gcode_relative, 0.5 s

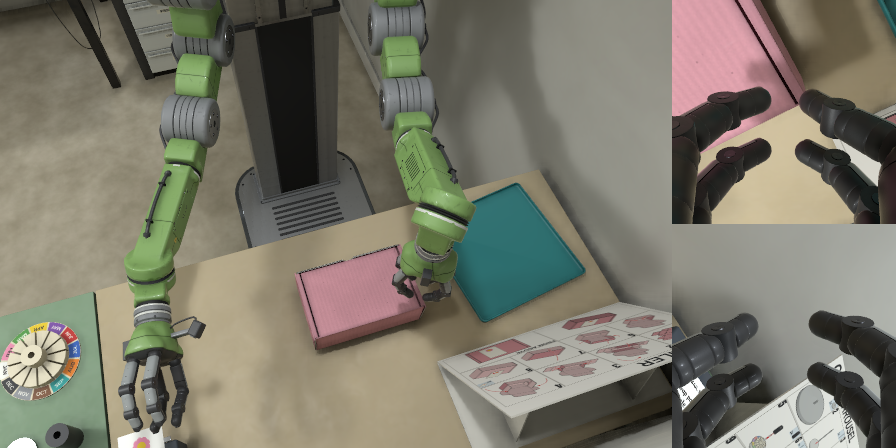R 731 -407 988, 99 -10 -2, -1 -26 97, 30, tips 18 -23 146, 18 23 147, -18 23 146, -18 -23 147. L 623 78 921, 4 0 -100, 51 86 2, 16, tips 18 16 146, 18 -16 147, -18 -16 147, -18 16 146. Base. Camera 925 -188 1826, -46 15 -88, 30 95 1

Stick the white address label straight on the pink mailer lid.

T1 G91 G1 X-67.1 Y-60.2 Z-93.6 A-11.7 B15.0 C5.8 S30.1
T2 G91 G1 X0.0 Y0.0 Z0.0 A0.0 B0.0 C0.0 S16.1
